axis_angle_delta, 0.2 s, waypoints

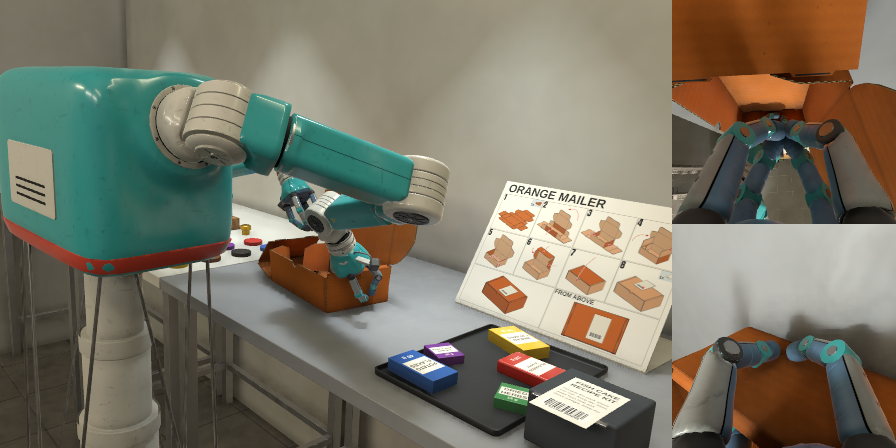R 474 -177 28, 50 -8 -86, -52 77 -37, 15, tips 0 -14 121, 12 0 121, 0 14 120, -12 0 120. L 524 56 128, -8 -64 -76, 83 38 -41, 3, tips 0 9 122, 7 0 122, 0 -8 122, -7 0 122. Base. Camera -454 -991 448, 70 68 -21, 71 -71 4

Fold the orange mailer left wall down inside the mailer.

right position: 0.0 0.0 -0.1; rotation: -0.09 -0.12 0.99 0.1; gripper: 0.0; thumb: 0.0 0.4 -0.2; index: -0.4 0.0 -0.3; middle: -0.3 -0.6 -0.3; ring: 0.6 0.0 -0.2
left position: 0.3 -0.1 -0.3; rotation: 0.94 -0.33 0.07 7.0; gripper: 0.5; thumb: 0.0 0.1 0.1; index: 0.2 0.0 0.1; middle: 0.0 -0.2 0.1; ring: -0.2 0.0 0.1
